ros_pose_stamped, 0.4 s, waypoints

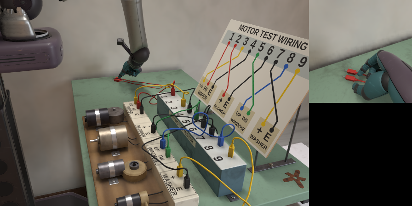R 416 305 42, -50 41 -76, 63 77 0, 8, tips 15 30 124, 15 64 125, 7 43 74, -10 40 66, -21 39 59. Base. Camera 148 -930 489, 30 85 -43, 94 -33 0
pose: {position: {x: 0.4160, y: 0.3046, z: 0.0424}, orientation: {x: -0.315, y: -0.884, z: -0.118, w: 0.325}}
gripper: {position: 0.0085}
thumb: {thumb_x: 0.0152, thumb_y: 0.0301, thumb_z: 0.1244}
index: {index_x: 0.0152, index_y: 0.0638, index_z: 0.1255}
middle: {middle_x: 0.0066, middle_y: 0.0434, middle_z: 0.0737}
ring: {ring_x: -0.0103, ring_y: 0.0401, ring_z: 0.0657}
little: {little_x: -0.0212, little_y: 0.0393, little_z: 0.0594}
base: {forward: 0.0000, left: 0.0000, turn_left: 0.000}

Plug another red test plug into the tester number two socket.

pose: {position: {x: 0.4006, y: 0.3265, z: 0.0246}, orientation: {x: -0.307, y: -0.885, z: -0.114, w: 0.331}}
gripper: {position: 0.0084}
thumb: {thumb_x: 0.0151, thumb_y: 0.0303, thumb_z: 0.1244}
index: {index_x: 0.0154, index_y: 0.0641, index_z: 0.1253}
middle: {middle_x: 0.0065, middle_y: 0.0436, middle_z: 0.0733}
ring: {ring_x: -0.0103, ring_y: 0.0401, ring_z: 0.0658}
little: {little_x: -0.0208, little_y: 0.0393, little_z: 0.0594}
base: {forward: 0.0000, left: -0.0001, turn_left: 0.000}
